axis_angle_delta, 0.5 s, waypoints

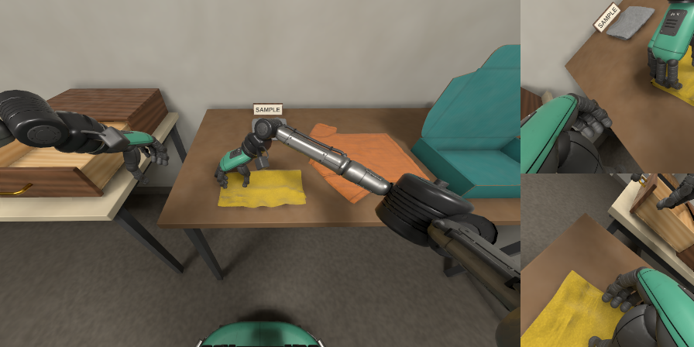R 532 82 26, 0 1 -100, 0 100 1, 48, tips 15 15 124, 21 78 125, 4 78 125, -13 79 121, -28 81 109. L 484 273 138, 1 1 -100, -97 26 -1, 52, tips 15 -14 124, 21 -81 125, 3 -81 125, -12 -81 121, -27 -83 109. Base. Head 0 36. Camera 163 0 452, 70 0 -71, 0 -100 0

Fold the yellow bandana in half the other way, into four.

right position: 0.0 -0.1 -1.0; gripper: 4.8; thumb: 0.0 0.0 0.0; index: 0.0 0.0 0.0; middle: 0.0 0.0 0.0; ring: 0.0 0.0 0.0; little: 0.1 0.0 0.1
left position: 0.0 0.0 0.0; gripper: 5.2; thumb: 0.0 0.0 0.0; index: 0.0 0.0 0.0; ring: 0.0 0.0 0.0; little: 0.0 0.0 0.0
base: 0.0 0.0 0.0
